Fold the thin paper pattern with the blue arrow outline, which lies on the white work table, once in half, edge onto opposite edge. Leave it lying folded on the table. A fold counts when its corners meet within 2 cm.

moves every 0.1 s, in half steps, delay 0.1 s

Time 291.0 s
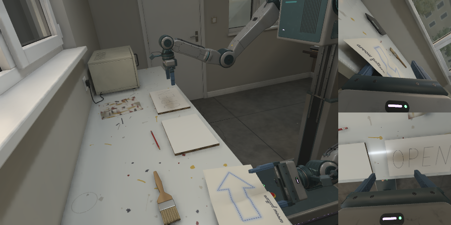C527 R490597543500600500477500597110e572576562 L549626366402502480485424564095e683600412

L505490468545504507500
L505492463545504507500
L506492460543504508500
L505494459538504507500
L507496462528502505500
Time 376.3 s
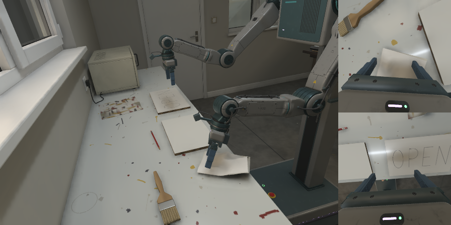C527 R490597543500600500477500597110e572576562 L522635411466591477514530594100e627599446

L513524491533478498500
L507524492536488499500
L505522493533494498500
L503520494525498500500
L503516496518498499497
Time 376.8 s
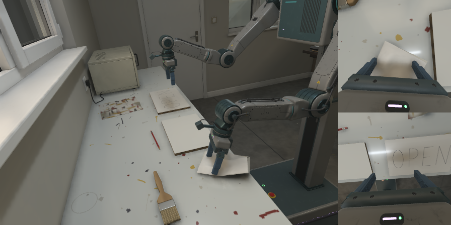C527 R490597543500600500477500597110e572576562 L524638409471595492499508600100e626597439

L500512496509496500509
L495508491504492500490
L489508488502488499500
L484508484502482499500
L480508479502476499504
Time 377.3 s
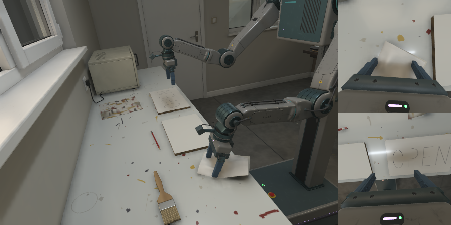C527 R490597543500600500477500597110e572576562 L523639408471596498495501600096e625596436

L478508480503472501500
L477508478503472501500
L478508480503474501500
L482508483502480499500
L488508486503484501500
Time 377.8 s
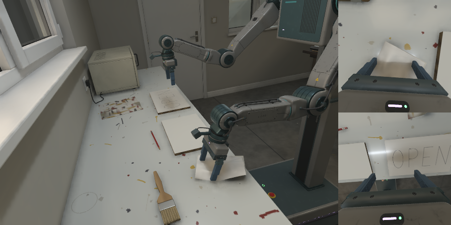C527 R490597543500600500477500597110e572576562 L519639404471595493478500597100e621593435

L493502492510490501500
L497496495519496506500
L500490496530500509500
L502486495538500511500
L503484494541500512500
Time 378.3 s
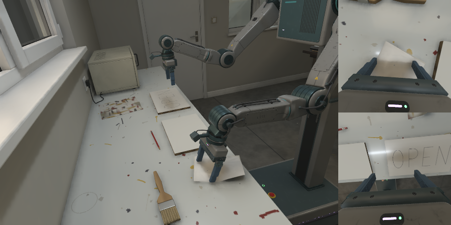C527 R490597543500600500477500597110e572576562 L517638403470595497471493595100e619591433

L503486494538500511500
L504490495527500508500
hold
hold
L503502501
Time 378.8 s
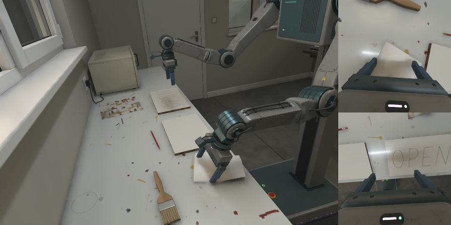C527 R490597543500600500477500597110e572576562 L517635402464592517472472592100e622589425

hold
hold
L504498500513508502500
L509494500522516504495
L517492498528530505500
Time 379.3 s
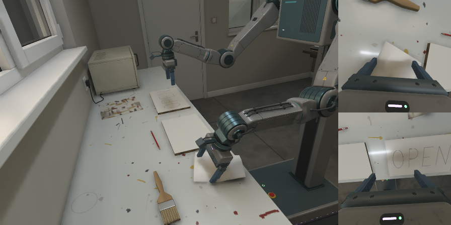C527 R490597543500600500477500597110e572576562 L517635402464590522475467591100e622588423

L524494498528546505492
L530496497522558504500
L531500499515566503500
L530502502504562503500
L527506504495554503500
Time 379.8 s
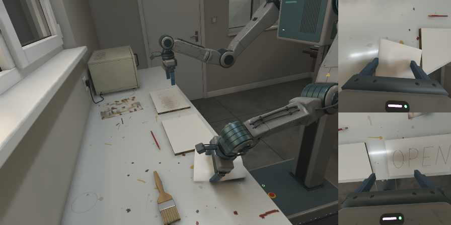C527 R490597543500600500477500597110e572576562 L522634401473586544506456590091e619582417

L521512505480538504500
L515518506467522506500
L509524509459510509500
L507526508457504512500
L505524509458502511500
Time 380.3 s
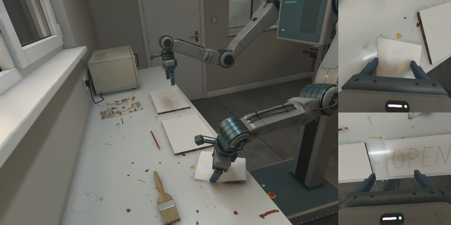C527 R490597543500600500477500597110e572576562 L525636402477593529526477594091e621587421

L504524507463502511500
L503522505470500507500
L503518505478500505500
L502514504
hold
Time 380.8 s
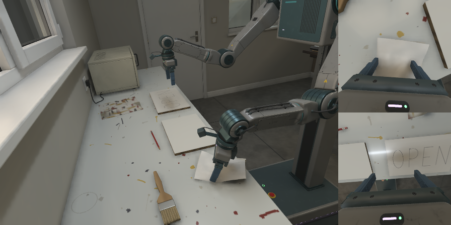C527 R490597543500600500477500597110e572576562 L525639403472595510527498596092e625593427

L502508504500500500500
hold
hold
hold
hold
L502502504489500501500
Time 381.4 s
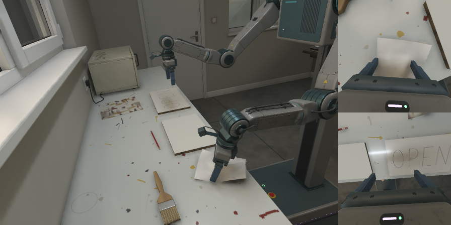C527 R490597543500600500477500597110e572576562 L525639403471595508528500596092e626593428

L503496505475498504500
L506488506459494509500
L509484504451486511503
L516486500456472508500
L521490498469458505500
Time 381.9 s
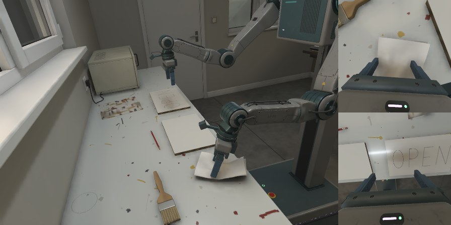C527 R490597543500600500477500597110e572576562 L526637403467594488523520595091e629597434

L524498494485450501500
L526508493502450499500
L519516492518462499500
L512522493532478501500
L508524493538490502500
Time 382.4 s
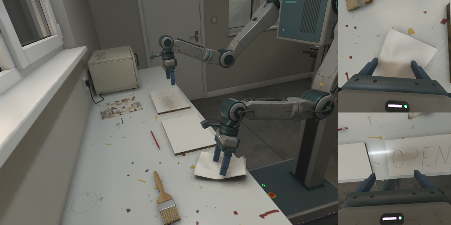C527 R490597543500600500477500597110e572576562 L530636402472593477495523597094e631600440

L503524494538496502500
L503522496530498502500
L503518496523498501500
hold
L502510499504500500500
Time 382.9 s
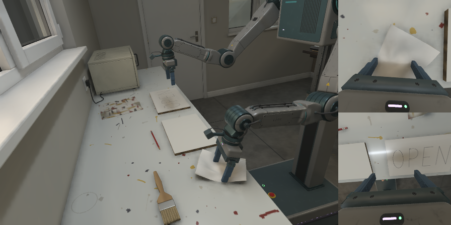C527 R490597543500600500477500597110e572576562 L530639401471596498492500600094e631597430

L503504501492500498500
L503498501478500498504
L503488501463498495500
L505482502451494494514
L511482499453484493500
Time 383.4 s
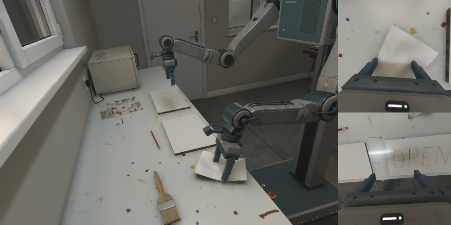C527 R490597543500600500477500597110e572576562 L530637402473595483491515598095e631599436

L515484494463474495500
L519496492482468496500
L519508492500468500500
L515518490518478504500
L512524489532486508500
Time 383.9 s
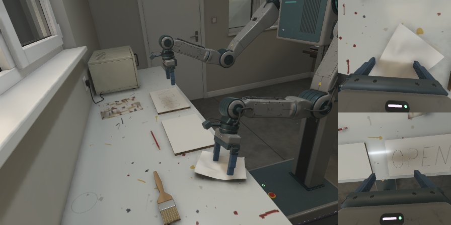C527 R490597543500600500477500597110e572576562 L533636401478593470475524594108e631600441

L508526489535494510500
L507526492534496509500
L505522493527498508500
L504518495519498506500
hold
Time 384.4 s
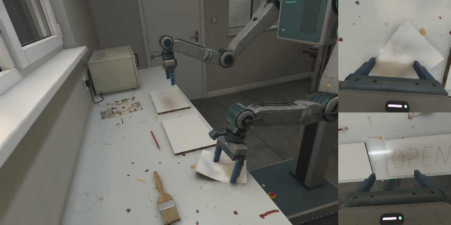C527 R490597543500600500477500597110e572576562 L533639400472596491471500596108e634599431

hold
L502506499494500497500
L503498501482500492500
L501488502467500489500
L500482504456500485500
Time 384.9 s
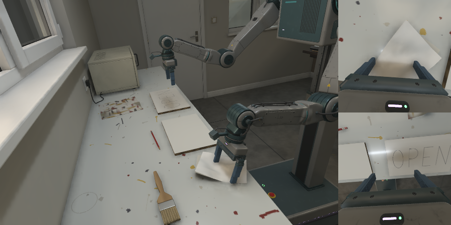C527 R490597543500600500477500597110e572576562 L533638400474595485471508595109e633600434

L501480506454500486500
L501484506459500488500
L502490504472500490500
hold
hold
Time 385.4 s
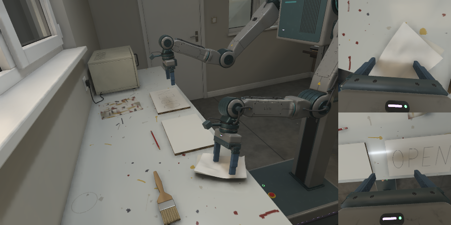C527 R490597543500600500477500597110e572576562 L533634401481591464473531591108e630601443

hold
hold
hold
L504490495508500502500
L505470493520498507500
L508444485532490512500
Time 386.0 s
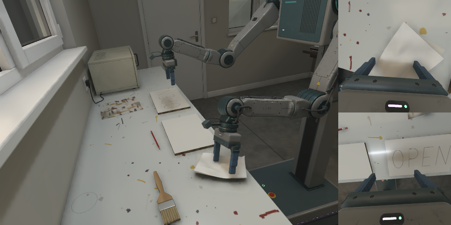C527 R490597543500600500477500597110e572576562 L533634401480592466472528592108e630601442

L509426479537478514500
L510432472532460512500
L508448468524444510500
L505466468517434507500
L502478470512428505500
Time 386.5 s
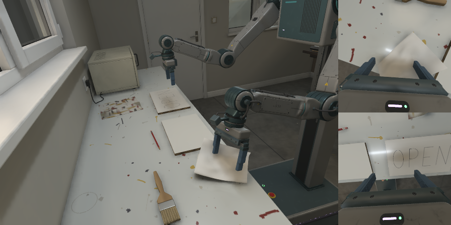C527 R490597543500600500477500597110e572576562 L535623396478595479450507586108e630597432

L501488472508428502500
L500494475505426502500
L499498478505426502500
L498502483504428500500
L497502486504438500500
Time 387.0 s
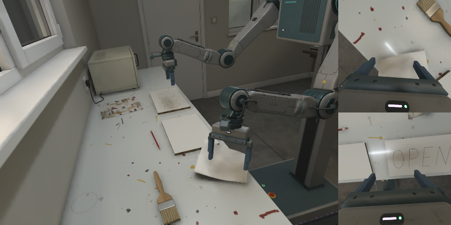C527 R490597543500600500477500597110e572576562 L534622390488596476414501551108e625593429

L495502491502452499500
L497500495500470500500
L499500498500484500500
hold
L503496501
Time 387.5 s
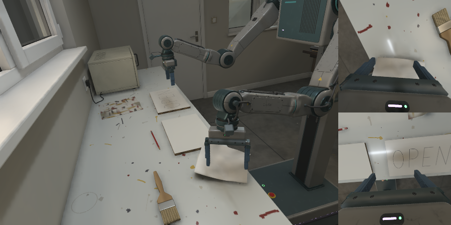C527 R490597543500600500477500597110e572576562 L533623388495597475403501526108e621590429

hold
hold
L493502504514498497460
L481506506528494496460
L473510508539492492460
L471520509541492491500
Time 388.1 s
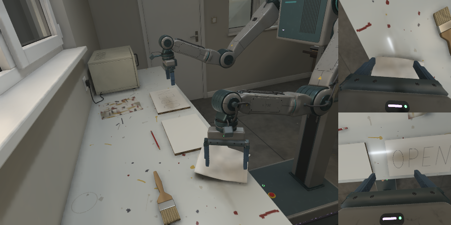C527 R490597543500600500477500597110e572576562 L531623389496599484403501524108e616586426

L480532509531494495500
L491542505517496498460
L500548504507498501460
L502546504501500502460
L504542503501500502460
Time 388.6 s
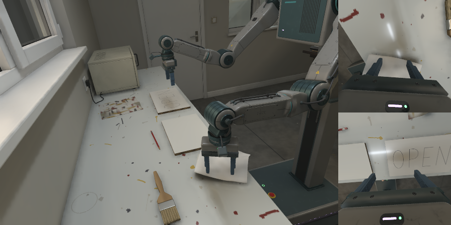C527 R490597543500600500477500597110e572576562 L528630389500600500402500521068e612581424

L503538501500500500460
L501530502
L501522502
L501512502
L503504501498500501490
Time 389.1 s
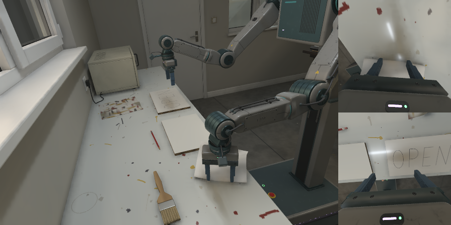C527 R490597543500600500477500597110e572576562 L528639390500600500402500521045e612581425

L503500501498500501490
L504498503500500500490
L502498504500500500490
L501496502500500500490
L501496502500500500490
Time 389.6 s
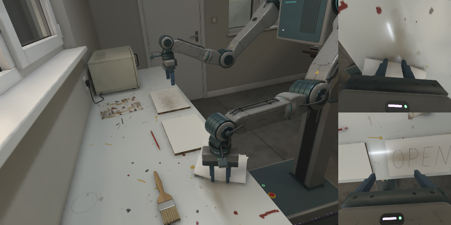C527 R490597543500600500477500597110e572576562 L528639390500600500402500521031e612581425

L503496501500500500495
hold
hold
hold
hold
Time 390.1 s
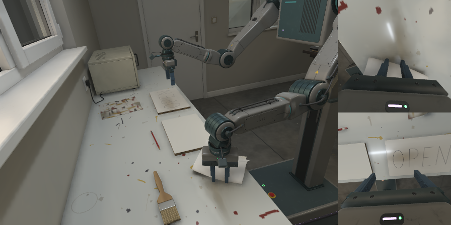C527 R490597543500600500477500597110e572576562 L528639390500600500402500521032e612581425

hold
hold
L501496502501500502497
hold
hold
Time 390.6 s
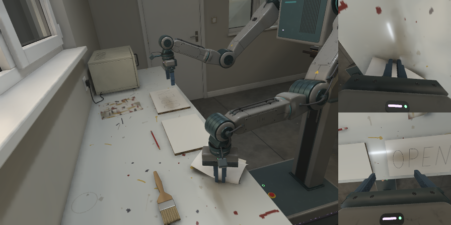C527 R490597543500600500477500597110e572576562 L528639390500600500402500521012e612581425

hold
L503484501
L504470503
L504456503500500500503
L502450504500502500500
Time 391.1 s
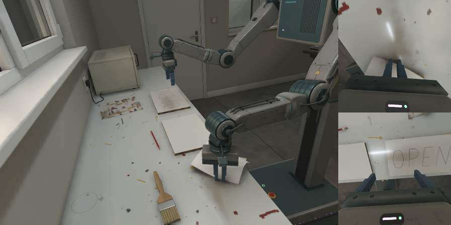C527 R490597543500600500477500597110e572576562 L528637390499600500402499521012e612581424

L495458512500514500500
L488470525498528501500
L482486535498538501500
L481494536500542500500
L486498528500532500500
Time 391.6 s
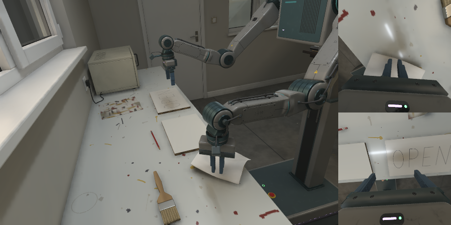C527 R490597543500600500477500597110e572576562 L526631393499600500406499535015e611581426

hold
hold
hold
hold
hold
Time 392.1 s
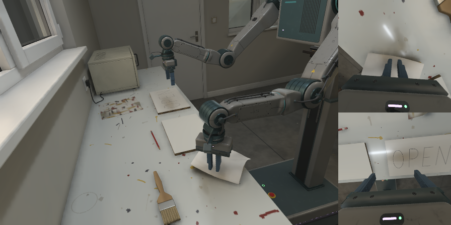C527 R490597543500600500477500597110e572576562 L524631395499600500411499545015e610581428

hold
hold
hold
L503508501
L503520501499500498500
L503530501
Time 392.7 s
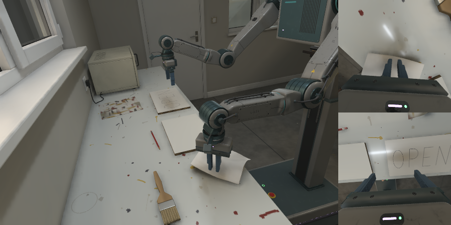C527 R490597543500600500477500597110e572576562 L524633396500600500411500545015e610580428

L501532502
L501530502
L501524502
L503518501
L503510501
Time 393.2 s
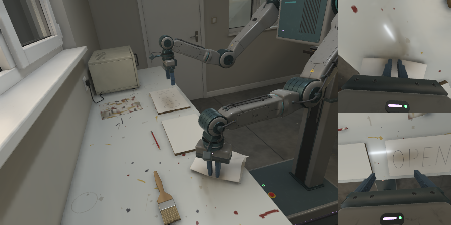C527 R490597543500600500477500597110e572576562 L524639396500600500411501545015e609580428

L503504501500500500497
hold
hold
L503498501500500500509
hold
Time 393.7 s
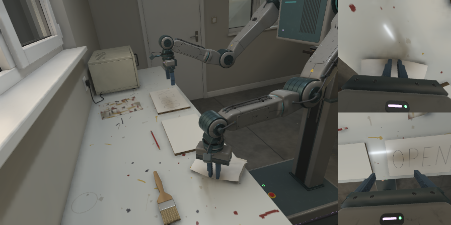C527 R490597543500600500477500597110e572576562 L524640395501600500411501545014e609580428

hold
hold
hold
hold
L503500501
L503506501
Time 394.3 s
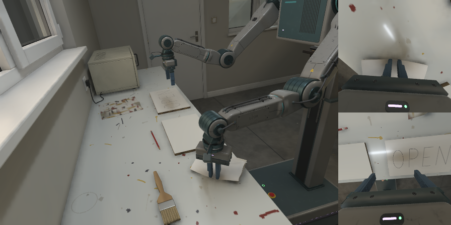C527 R490597543500600500477500597110e572576562 L524640395501600500411501545014e609580428

L503510501
L503512501
L503516501
hold
L503518501
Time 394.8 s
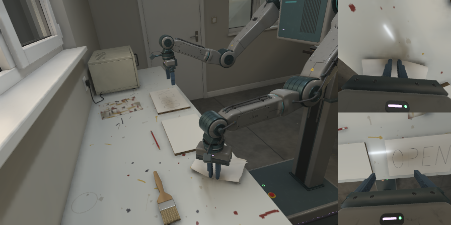C527 R490597543500600500477500597110e572576562 L524640395500600500411500545014e608579428

L503520501
hold
hold
hold
L504520500500496500500
L504518495500490500500
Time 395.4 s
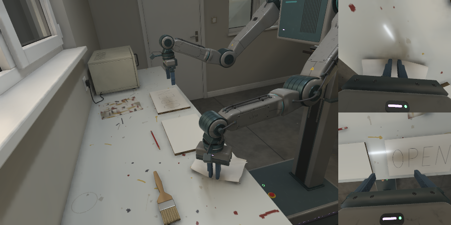C527 R490597543500600500477500597110e572576562 L524640395500600500411500545014e608579428

L509518491500480500500
L510516485500470500500
L514516483500460500500
L517516482500456500500
L517516482499452498500
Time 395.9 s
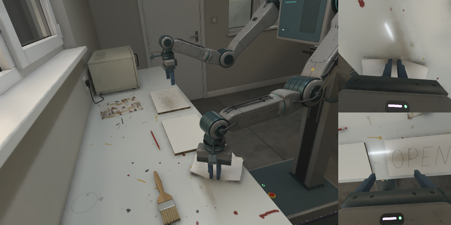C527 R490597544500600500477500597110e572576562 L524640394500600500404500529014e609579427

L518516483499450498500
L517516486499450498500
L518516490499450498500
L517516493499454498500
L516516496500456500500
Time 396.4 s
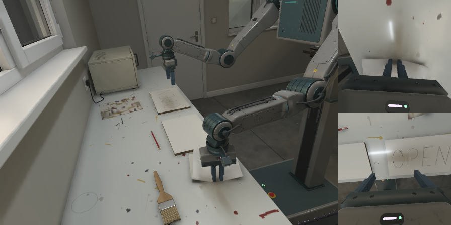C527 R490597543500600500477500597110e572576562 L527640392500600500400500496014e610580426

L512516498502466499510
L511518499501478497500
hold
hold
L507516501
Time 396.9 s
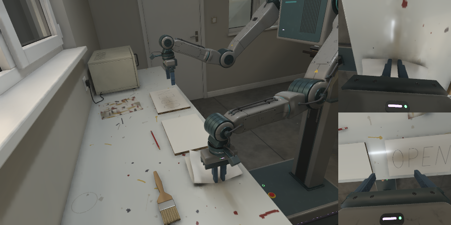C527 R490597543500600500477500597110e572576562 L527640391500600500403500478022e611581425

hold
L507518501500500500514
hold
hold
L507518501
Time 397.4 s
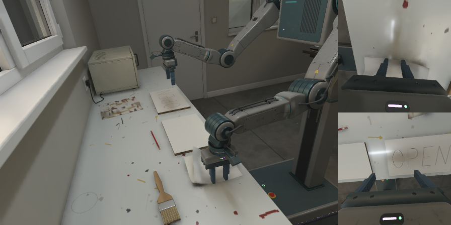C527 R490597543500600500477500597110e572576562 L528640391499600500403499477035e611581425

L507516501499500498513
hold
L507518501
hold
L507516501502500499513
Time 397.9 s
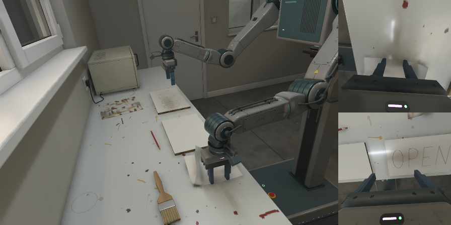C527 R490597543500600500477500597110e572576562 L528640391500600500403500477047e611581425

hold
hold
L508518502
L507518501499500498513
hold
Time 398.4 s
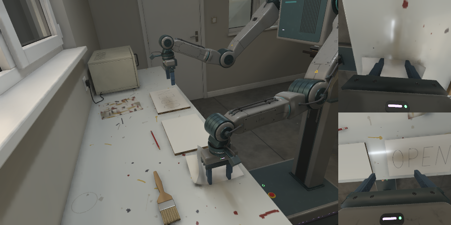C527 R490597543500600500477500597110e572576562 L527640391500600500403500477068e611581425

L508516502
hold
L505518502500500500513
hold
L505518502
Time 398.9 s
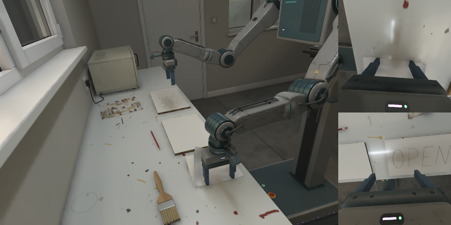C527 R490597543500600500477500597110e572576562 L528640391499600500403499477083e612581425

L505516502
L505516502499500498513
hold
hold
L505518502
